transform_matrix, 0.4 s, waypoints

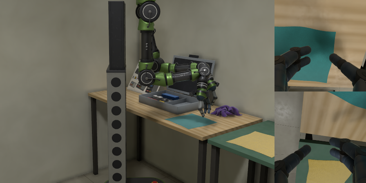R 416 -279 132, 20 1 -98, 58 80 13, 35, tips 0 -27 146, 12 26 146, -12 26 146. L 494 -41 131, 0 0 -100, 53 -85 -1, 35, tips 0 26 145, 12 -26 146, -12 -26 146. Base. Camera -15 -2225 712, 1 97 -23, 100 -1 0
right matrix: -0.789 0.581 0.197 0.416 0.595 0.804 0.010 -0.279 -0.153 0.125 -0.980 0.132; gripper: 0.035; thumb: 0.000 -0.027 0.146; index: 0.012 0.026 0.146; middle: -0.012 0.026 0.146
left matrix: 0.848 0.530 -0.004 0.494 0.530 -0.848 0.004 -0.041 -0.001 -0.006 -1.000 0.131; gripper: 0.035; thumb: 0.000 0.026 0.145; index: 0.012 -0.026 0.146; middle: -0.012 -0.026 0.146
base: 0.000 0.000 0.000

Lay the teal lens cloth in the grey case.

right matrix: -0.249 0.851 0.462 0.394 0.959 0.283 -0.004 -0.237 -0.133 0.442 -0.887 0.134; index: 0.012 0.026 0.147; middle: -0.012 0.026 0.147
left matrix: 0.859 0.512 0.005 0.510 0.512 -0.859 0.003 -0.060 0.006 0.000 -1.000 0.133; gripper: 0.036; thumb: 0.000 0.027 0.145; index: 0.012 -0.027 0.146; middle: -0.012 -0.026 0.147
